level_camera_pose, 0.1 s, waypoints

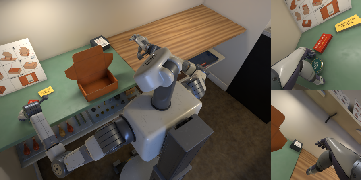R 18 782 1024, -36 77 53, -43 -64 63, 92, tips 15 -7 124, 21 100 125, 4 101 125, -13 101 122, -27 97 106. L -588 1009 591, 0 100 0, 90 0 -43, 90, tips 15 6 124, 21 -99 125, 4 -99 125, -12 -99 122, -27 -99 105. Base. Camera 1873, 2 77 64, 100 -3 0
R504695506464577553457436563092t500500500i500500500m500500500r500500500l500500500 L353752398500600500590500457090t500500500i500500500m500500500r500500500l500500500 B500500500

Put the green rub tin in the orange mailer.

R504695506464577552457437564092m500501500l499504498 L353752398500600500590500456081t500494500i500507500m500507500r500505500l500505502 B499500500
